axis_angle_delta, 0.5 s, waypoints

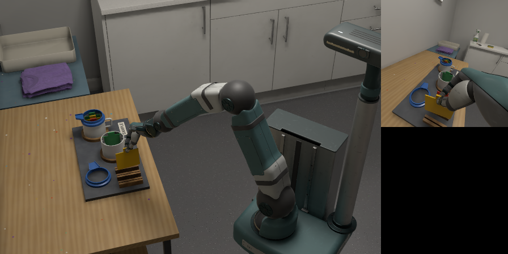R 55 -591 188, 41 -29 -87, -62 -79 -2, 0, tips 15 40 124, 16 54 126, 7 44 65. Base. Camera 1169 506 1496, -63 -46 -62, -58 81 -2

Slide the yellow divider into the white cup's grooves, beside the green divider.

position: -9.0 -15.7 1.3; rotation: -0.03 -0.04 -1.00 5.8; thumb: 0.2 0.6 -0.2; index: 0.1 -0.7 -0.2; middle: 0.0 0.1 -0.1
base: 0.0 0.0 0.0
